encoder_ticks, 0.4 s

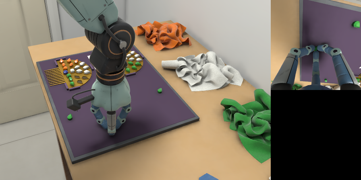R joints -7 32 108 -2 32 -61, 449 59 828, 0 0 -100, 35 93 0, 9, tips 0 -12 147, 11 7 147, -10 6 147. Torso joints 251. Base. Camera 278 -388 1335, 36 69 -63, 90 -43 3
1969,2408,3277,2028,2408,1355,9,0,-12,147,11,7,147,-10,6,147,251,0,0,2048

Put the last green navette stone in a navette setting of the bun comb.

1964,2385,3278,2028,2429,1368,0,0,-9,145,9,5,146,-7,4,145,251,0,0,2048
